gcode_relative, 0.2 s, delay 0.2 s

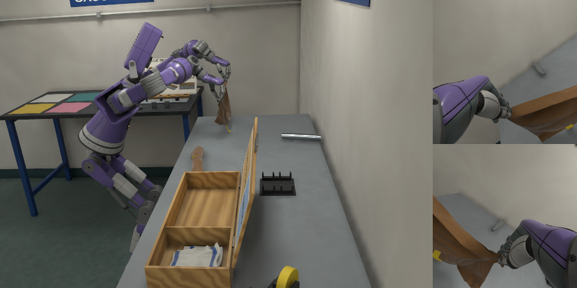R 567 -90 1103, 14 0 -99, 99 0 14, 0, tips 15 40 125, 23 51 126, 5 49 126, -13 47 122. L 578 172 1143, 14 0 -99, -99 0 -14, 0, tips 16 -44 125, 22 -50 126, 7 -47 126, -13 -47 122. Base. Camera 795 -2041 1628, -12 92 -37, 99 11 -6

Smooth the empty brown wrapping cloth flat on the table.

T1 G91 G1 X21.8 Y2.0 Z-1.4 A0.4 B-1.5 C0.0 S0.0
T2 G91 G1 X21.0 Y-0.8 Z8.3 A-0.2 B-1.6 C0.0 S0.0
